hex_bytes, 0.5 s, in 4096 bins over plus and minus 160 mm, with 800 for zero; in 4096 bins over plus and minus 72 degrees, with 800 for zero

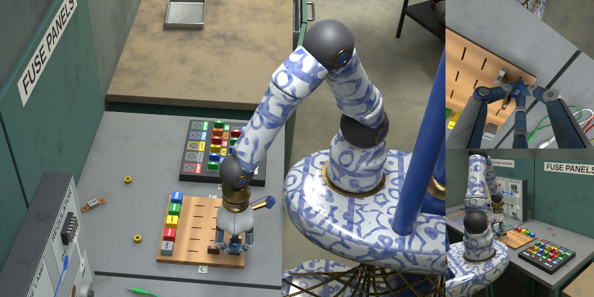R 41 1163 922, 1 100 -1, -8 -1 -100, 4, tips 0 -14 146, 6 6 144, -6 6 145. Base. Camera 1212, 1 68 74, 100 -1 0

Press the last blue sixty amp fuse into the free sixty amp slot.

7E353F5CC800800800B078008B175174A78D6E78C27936DF800800800
